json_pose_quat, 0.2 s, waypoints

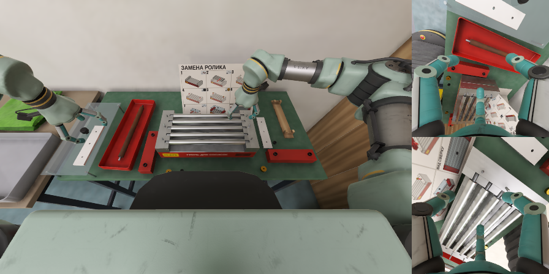R 531 -157 191, 16 1 -99, -99 -2 -16, 93, tips 0 -59 147, 46 26 147, -45 26 147. L 400 435 250, 15 -1 -99, 66 75 9, 93, tips 0 59 147, 45 -26 147, -45 -26 147. Base. Head 0 57. Camera 95 1 659, 54 0 -84, 0 -100 0
{"right": {"position": [0.531, -0.157, 0.191], "rotation": [0.057, -0.714, 0.696, -0.054], "gripper": 0.093, "thumb": [0.000, -0.059, 0.147], "index": [0.046, 0.026, 0.147], "middle": [-0.045, 0.026, 0.147]}, "left": {"position": [0.400, 0.435, 0.250], "rotation": [0.070, 0.355, 0.932, 0.022], "gripper": 0.093, "thumb": [0.000, 0.059, 0.147], "index": [0.045, -0.026, 0.147], "middle": [-0.045, -0.026, 0.147]}, "base": [0.000, 0.000, 0.000], "head": [-0.001, 0.999]}

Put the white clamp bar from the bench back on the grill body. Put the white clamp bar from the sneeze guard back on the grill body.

{"right": {"position": [0.553, -0.233, 0.191], "rotation": [0.083, -0.708, 0.696, -0.089], "gripper": 0.075, "thumb": [0.000, -0.051, 0.146], "index": [0.036, 0.021, 0.143], "middle": [-0.035, 0.020, 0.142]}, "left": {"position": [0.424, 0.485, 0.227], "rotation": [0.101, 0.505, 0.855, 0.057], "gripper": 0.074, "thumb": [0.000, 0.051, 0.147], "index": [0.035, -0.020, 0.142], "middle": [-0.035, -0.020, 0.142]}}
